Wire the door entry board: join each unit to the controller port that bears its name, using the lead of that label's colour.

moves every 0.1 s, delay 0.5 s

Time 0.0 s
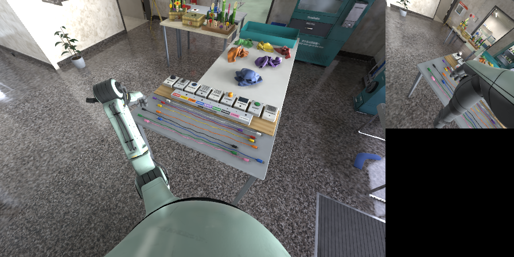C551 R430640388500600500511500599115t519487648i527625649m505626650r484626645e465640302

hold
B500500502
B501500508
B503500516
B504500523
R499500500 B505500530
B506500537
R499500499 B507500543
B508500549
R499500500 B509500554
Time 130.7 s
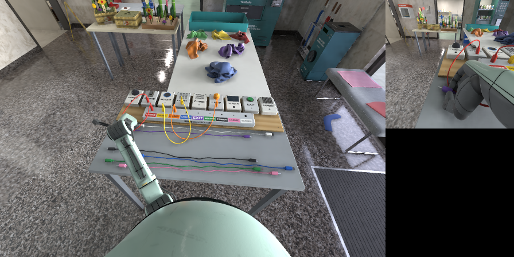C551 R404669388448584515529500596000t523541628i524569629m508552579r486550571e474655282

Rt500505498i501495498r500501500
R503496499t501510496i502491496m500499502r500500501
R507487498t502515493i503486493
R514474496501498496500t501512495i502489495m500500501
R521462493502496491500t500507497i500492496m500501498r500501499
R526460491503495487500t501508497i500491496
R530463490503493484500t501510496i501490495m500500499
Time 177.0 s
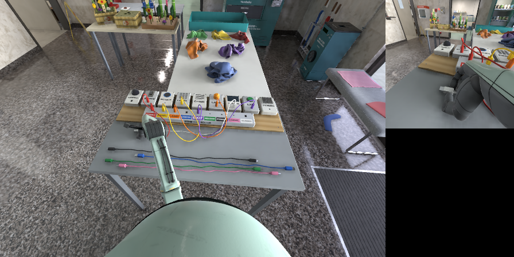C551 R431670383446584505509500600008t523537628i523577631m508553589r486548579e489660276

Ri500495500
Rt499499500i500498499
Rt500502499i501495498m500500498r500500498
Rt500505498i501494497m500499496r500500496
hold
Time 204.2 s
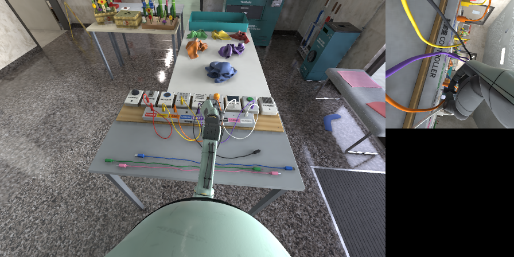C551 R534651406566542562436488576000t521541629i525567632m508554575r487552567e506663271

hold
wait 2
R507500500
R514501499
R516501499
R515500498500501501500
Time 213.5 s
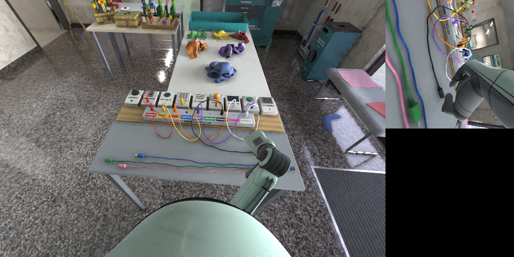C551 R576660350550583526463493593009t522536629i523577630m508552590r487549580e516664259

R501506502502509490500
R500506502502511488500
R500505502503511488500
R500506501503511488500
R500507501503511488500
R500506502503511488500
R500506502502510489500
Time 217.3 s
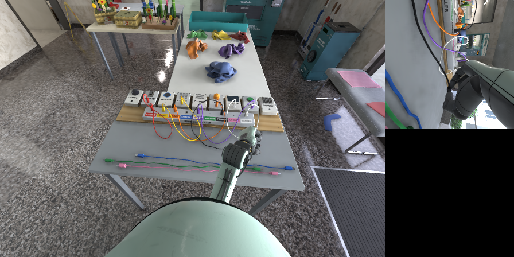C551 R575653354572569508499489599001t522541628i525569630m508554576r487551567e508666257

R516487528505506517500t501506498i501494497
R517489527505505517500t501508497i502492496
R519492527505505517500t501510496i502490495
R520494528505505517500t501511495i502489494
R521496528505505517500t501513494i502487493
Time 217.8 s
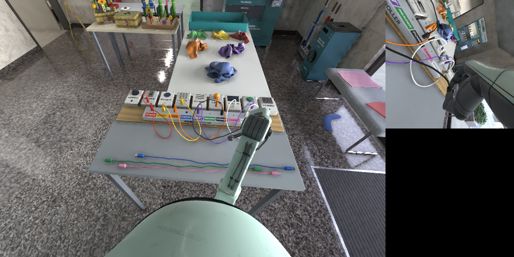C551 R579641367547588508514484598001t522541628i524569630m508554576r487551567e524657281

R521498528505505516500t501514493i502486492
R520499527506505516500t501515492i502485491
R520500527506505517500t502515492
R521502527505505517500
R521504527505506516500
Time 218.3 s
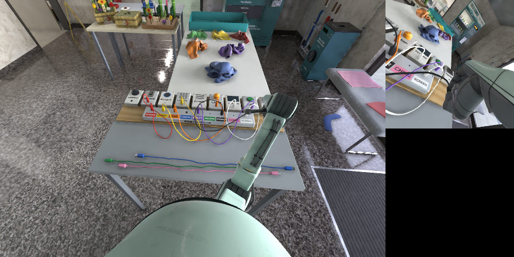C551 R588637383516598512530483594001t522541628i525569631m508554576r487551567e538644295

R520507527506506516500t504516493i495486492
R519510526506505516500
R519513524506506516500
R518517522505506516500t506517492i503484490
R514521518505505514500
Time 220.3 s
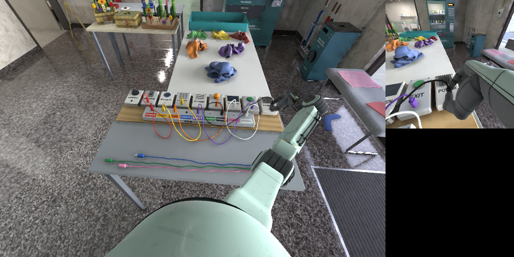C551 R608653414454582535557498582002t522540630i524568631m508555576r486552567e562618306

R499494500
hold
R500500500
hold
hold
hold
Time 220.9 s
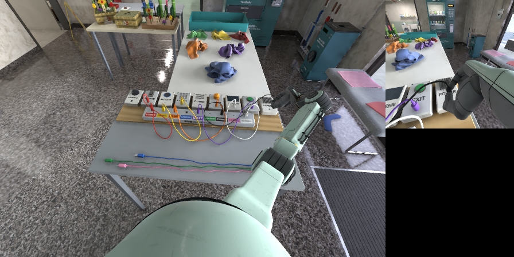C551 R608647415454582535557498582002t522540630i524568631m508555576r486552567e562617306

R500504500502500504500
R500509500504500509500
R501511499504501511500
R501510499504501510500
R501509499503500506500
R500507500
R499506500
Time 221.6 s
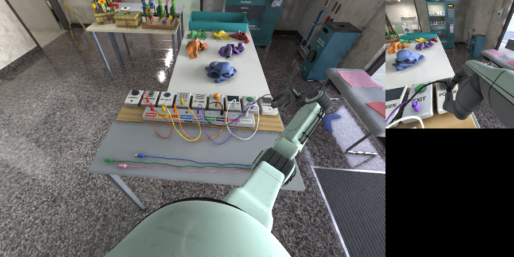C551 R608648415450579536557499582002t522540630i524568631m508555576r486552567e564616305

R499506500
R500505500
R500503500
R500503500
Rt501510495i502490494
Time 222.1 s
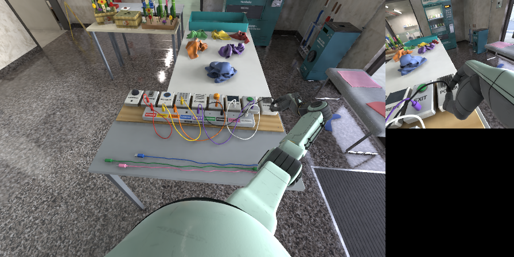C551 R608653415441570540558502582002t522540630i524568631m508555576r486552567e565615305

Rt501512494i502489493
Rt501513493i503487492
Rt501515493i503486492
Rt501516492i503484491
Rt502517492i502483490
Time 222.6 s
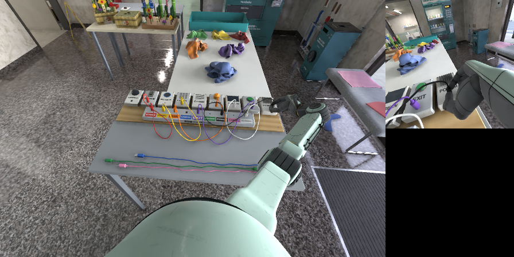C551 R608655415441570540558501582002t522541629i524568631m508555576r486552567e566614305

hold
hold
R499503500t503523487i503478485m500499500r501499500
R499505500t503525485i503476482
Rt504526485i504475482
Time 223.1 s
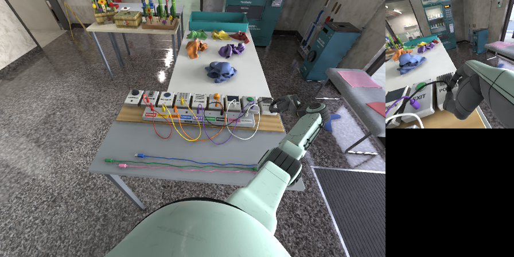C551 R608655415441570540558501582001t522541629i526568632m508555576r486552567e566615305

R499506500
R499510500t504526484
R498513500
R498515500
R497517501
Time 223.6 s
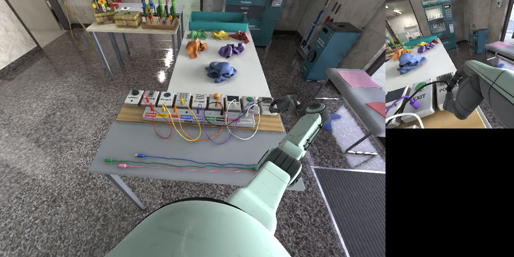C551 R608655415442570540558501582001t522541629i525569631m508554576r487552568e566615305

R497515501
R497512501
hold
hold
R498506500499500500500
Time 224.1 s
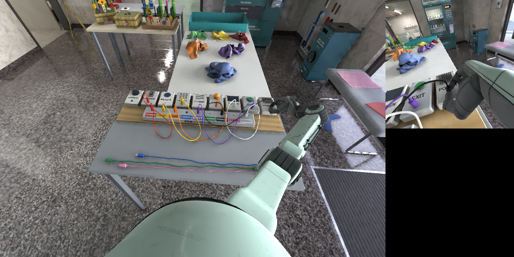C551 R609657415442570541558501582001t523541629i525568631m508554576r487551568e566614306

R499500500t502521489i503480488
R500499500500500500500t501507497i501493497
Rt500499500i500500499
Ri500501500
Rt500498500i500501500
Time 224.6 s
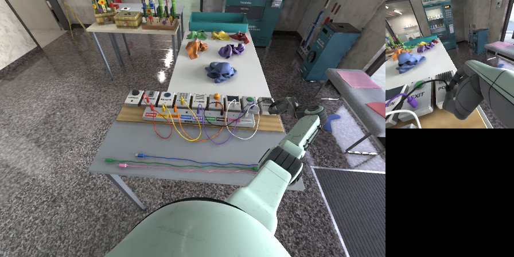C551 R609658415442571541558500582001t523541629i525568631m508554576r487551568e566614306

Ri500501500
Rt500497500i499503500
Rt500494500i499508499m500499504r500499503
Ri499506499m500499507r500497507
Rt500499499m500500507r500497508
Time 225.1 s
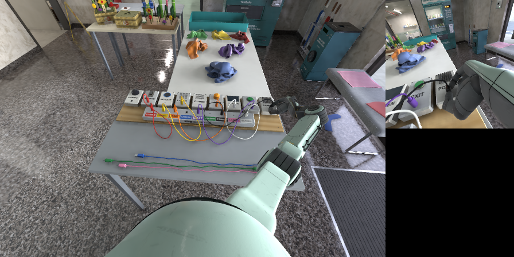C551 R608657415442571541558500582003t523539629i525570632m508554576r487551568e565615305

Rm500500507r500499507
Rt500502500m500500507r500500505
hold
Rr500500502
hold
R501500499
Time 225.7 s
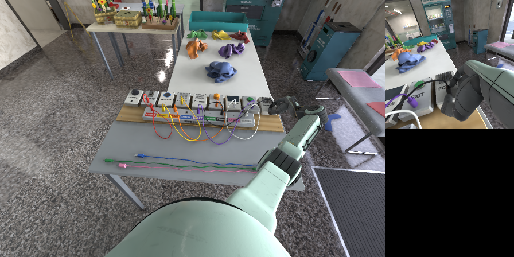C551 R608657415442571541558500582011t523535629i524577631m508553583r487548575e565615305

R506497495
R513491491
R518476488
R518461486
R513453487499499500500
R504454489499498499500
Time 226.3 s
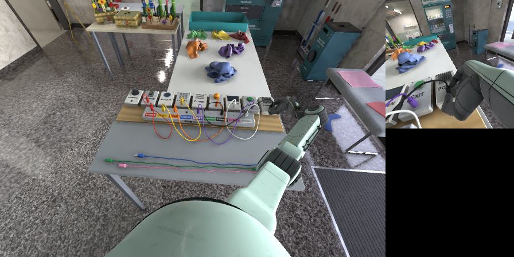C551 R609657414442571541558500582010t523536629i524577631m508553589r487548580e566615304

R491466489499498499500
R479483487499498500500
R473490486499497500500
R467494485499497500500
R461498484498497500500
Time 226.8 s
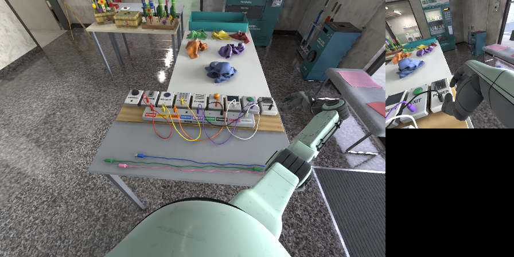C551 R617639408442571540557501582010t523536629i524577631m508553589r487548580e571611302

R456502484498497500500
R452505484499497499500
R450508483498496499500
R450509483498496500500
R450509483498496500500
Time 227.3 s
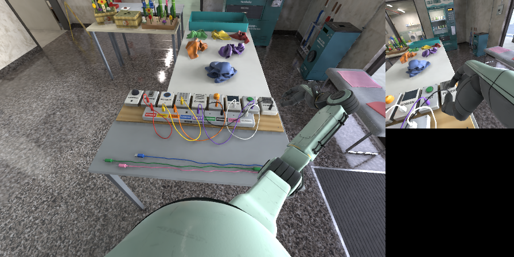C551 R604630399443573537555501584010t523536629i524577631m508553589r487548580e562626298

R450509484498496500500
R450509484498496500500
R450509483498496499500
R451508483498496499500
R450508484
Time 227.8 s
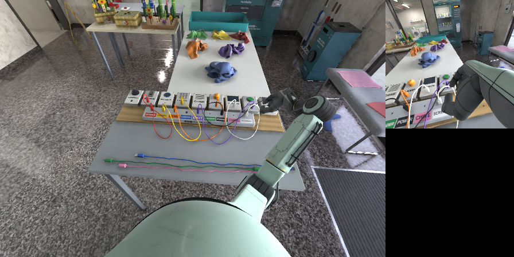C551 R578633390443576532551502586010t523536629i524577631m508553589r487548580e547642291

R450509484498497500500
R451509483498496499500
R452508483498496499500
R451508483498496500500
R451508483498497499500
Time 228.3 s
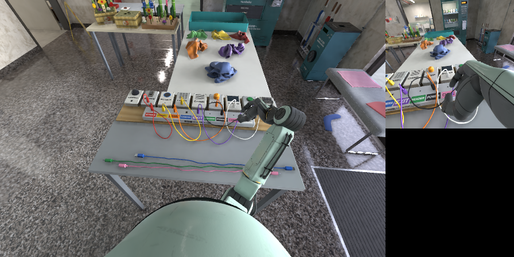C551 R551638380443578527547503588010t523536629i524577631m508553589r487548580e532653284

R451508483498497499500
R452508483499496500500
R452508483499497500500
R452508484498497499500
R452507484498497499500
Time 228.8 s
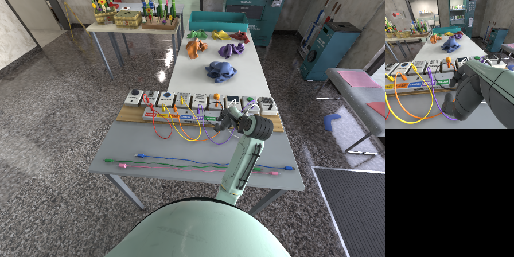C551 R523642370444580521542505591010t523536629i524577631m508553589r487548580e517660275

R452507483498497499500
R452508483498497499500
R452508483499497499500
R452509483499497500500
R452510483498497500500
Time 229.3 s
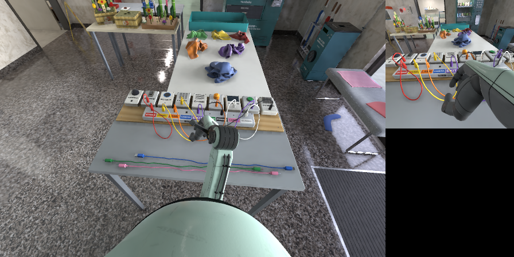C551 R496647361445582516537507593010t523536629i524577631m508553589r487548580e506664264

R453512484498497499500
R457514486499497499500
R461515487499497500500
R471515490499498500500
R483514495
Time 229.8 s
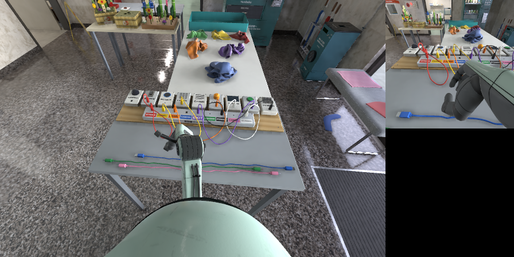C551 R469652351446583511533509594010t523536629i524577631m508553589r487548580e500666255

R492510498
R497506499
R499503500
hold
R500500500
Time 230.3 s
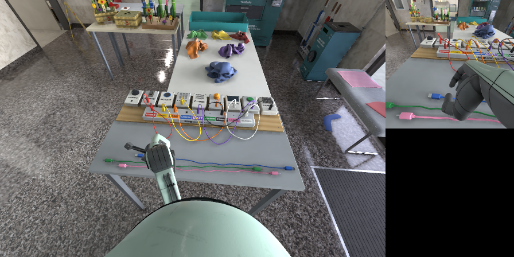C551 R448660344448585507529510595010t523536629i524577631m508553589r487548580e499667249

hold
hold
hold
R494504502
R488508504
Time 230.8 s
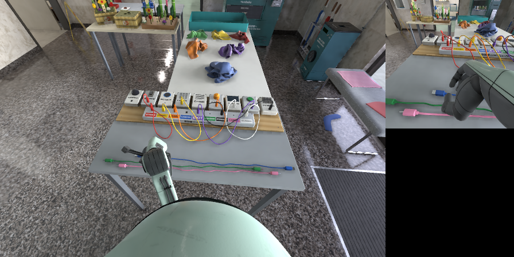C551 R447662344447585507529510595010t523536629i524577631m508553589r487548580e499667248

R486509504
R488509503
R492510502500499500500
R496511502
R499507504
R500502506
R500501507503500500500
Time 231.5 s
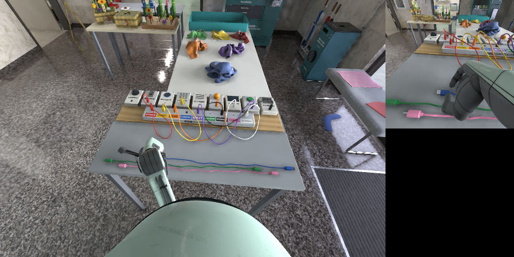C551 R441666345447585507529510595010t523536629i524577631m508553589r487548580e499667249

R501502508506500500500
R501503507507500499500
R501503507506500499500
Rr500500501
R500502502501501501500
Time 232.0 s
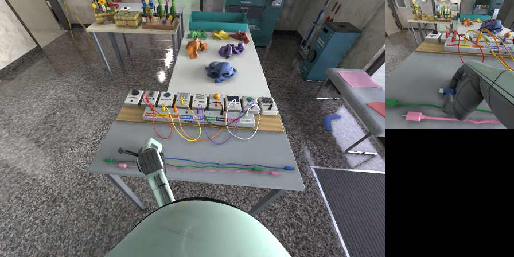C551 R440669348447585508528508596010t523536629i524577631m508553589r487548579e499667248

Rt500501500i500498500
Rt499504500i500495500
Ri500495500
Ri500495500
Rt500502500i501495500
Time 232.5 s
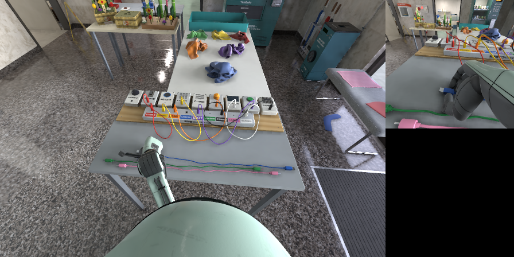C551 R441670351448584515529500596010t523536629i524577631m508553589r487548579e500667246

Ri501495500
Rt500500499i501498499
Rt500503498i501495497m500500498r500501498
Rt500505498i501494497m500500496r500500496
hold
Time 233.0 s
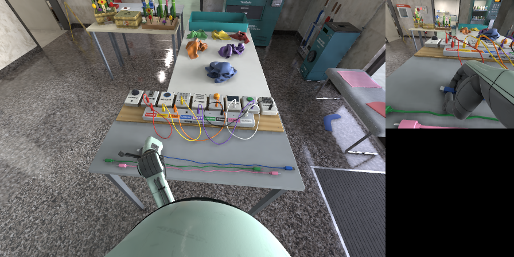C551 R441670351448584516529500596003t523540629i524570631m508553589r487548580e500667246

Rm500500496r500500496
Rt500505498m500500496r500500497
Rm500500496r500500497
R500500500500500500500t501507498i501493497m500500496r500501497
R503494501500500499500t501512495i502488494m500500496r500501497
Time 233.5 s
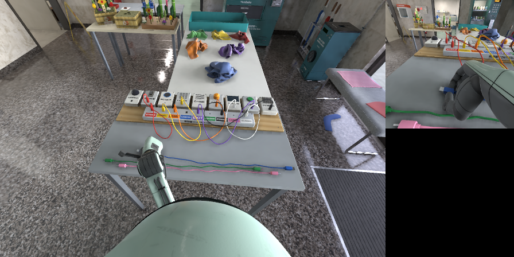C551 R441670351448584516529500596002t523540628i525568631m508553586r487548577e500667246

R507486503500500497500t501514494i502487493r500501497
R512477508499499491500t501509496i502490495m500501497r500501497
R516472513498499485500t500507497i501492496
R517471518497499482500t501509496i502491495m500501498r500501498
R518473520497499481500t501511496i501490494r500501499
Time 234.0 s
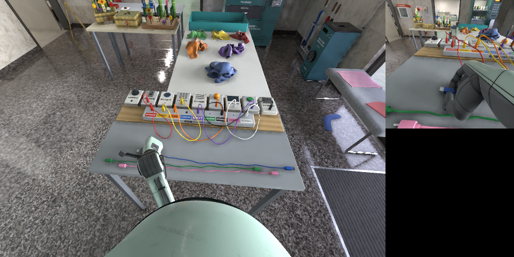C551 R441669351449585515529500596001t523540628i525568631m508553579r487549572e500667247

R519474522499499481500t501512495i502488493
R519475522500499482500t502514494i503487492
R518477522502499482500t502515493i503485491
R518479523503499482500t501511495i501489493r500501499
R518480524502499481500t501511494i498488493
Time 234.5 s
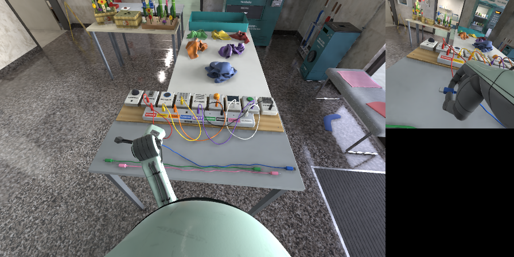C551 R451655359473595512526496596002t522540628i525568631m508554576r487551568e490663266

R518480524501499480500t501510495i499490494
R518480525499500481500t502512494i502488493
R517481525498501481500t502514493i503487492
R518482526497501481500t502515492i502485491
R518482526495501482500t502516492
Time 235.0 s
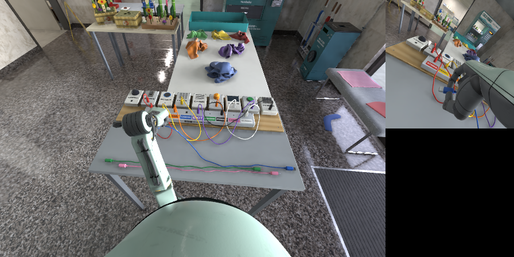C551 R463643372507599514521485597002t522540628i525568631m508554576r486552567e482656283

R519483526494501483500
R520485527494501483500
R521490528496501482500
R521495528498500482500
R520504527499498482500
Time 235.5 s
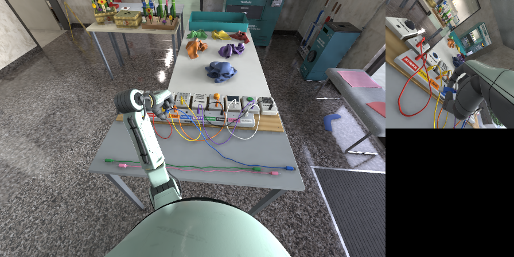C551 R475632386541591508516485597001t523541628i529567631m508554576r486552567e475646298

R520514526499498482500
R516525521498499482500
R511534515499499483500
R506538509500498486500
R504537505500498491500
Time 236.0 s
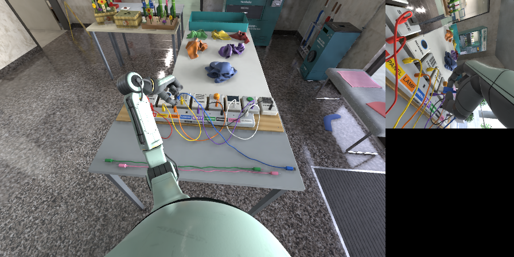C551 R487627401569572500512488599001t523541628i529567631m508554576r486552567e474639307

R502530502500499496500
R501520500t501515493
R500512500t501517492i499484491
R500507500
Ri501483490
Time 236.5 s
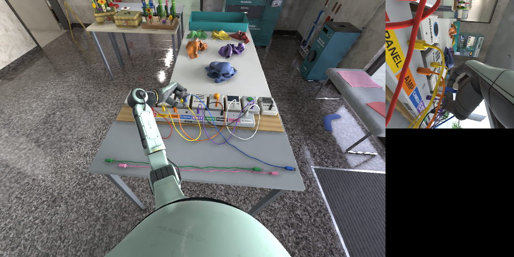C551 R494643408587550499508488599001t523541628i529567631m508554576r486552567e476642304

R500501500t503516492i504484490
Rt503518491i504482489
Rt503516492i504484490
Rt502512495i503488493m500500499
Rt502509497i502490495
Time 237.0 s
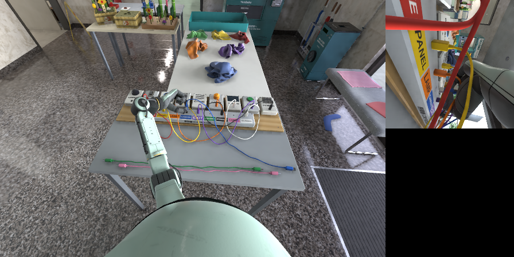C551 R494649408587549500507488599001t521541629i524568632m508554576r486552567e477644302

hold
Rt501511496i501489494m500500501
Rt502509496i502490495
hold
hold
Rt502511495i502489494
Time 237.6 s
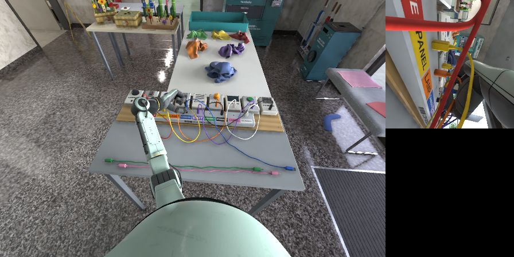C551 R494649408587549500507488599001t522540629i525568632m508554575r486552567e477644302

Rt502512495i502488493
R501502500500499501500t502515493i502485491
R501504500502496503500t502516492i502484490
R501506500503496503500t502518491i501483489
R501507500i501483489
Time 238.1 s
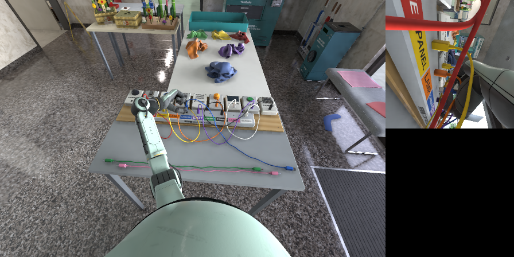C551 R494649409587549500507488599001t522540629i525568632m508554576r486552567e477644302

R501507501
R500506500
R500504500
R500503500
hold
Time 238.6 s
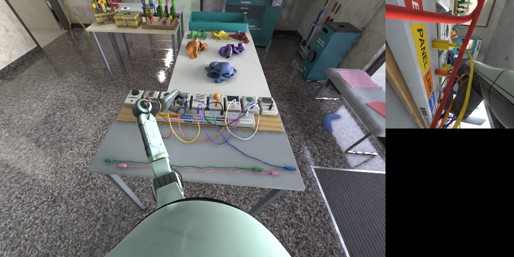C551 R495651409585552505504485599001t522541629i526567632m508554576r486552567e478647299

hold
hold
hold
hold
hold
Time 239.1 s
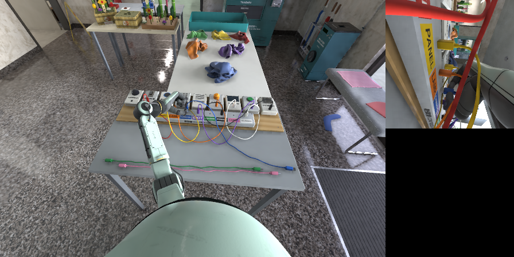C551 R495652409585552505504484599001t521541629i524568632m508554576r486552567e479647299

R499505500t504521489i505480487r500500501
R499507500500500500500t505526485i506475482
R499507500t505527484i506474481
R500507500
R500509500500500499500
R500512500501500499500
R501514499501500500500t506527484
R502515499500500500500
